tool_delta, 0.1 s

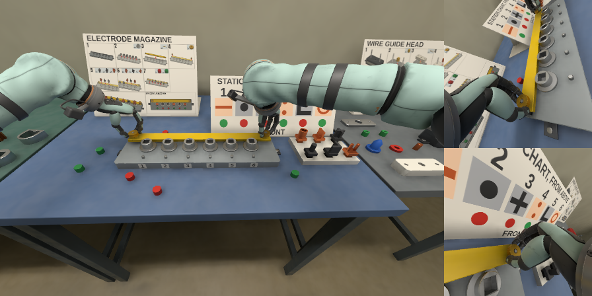R 143 286 412, -1 100 -1, 71 1 70, 21, tips 13 22 104, 19 56 105, 3 56 105. L -268 286 397, 0 100 -1, -71 -1 -70, 20, tips 13 -24 104, 17 -59 106, 3 -54 105. Base. Head -3 18. Camera 340, 1 65 76, 100 -2 0

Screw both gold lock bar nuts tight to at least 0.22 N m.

R499499498499500546485t502509498i498495499m500494498 L503500500500500546486t499493499i500511497m501503499 B500500500
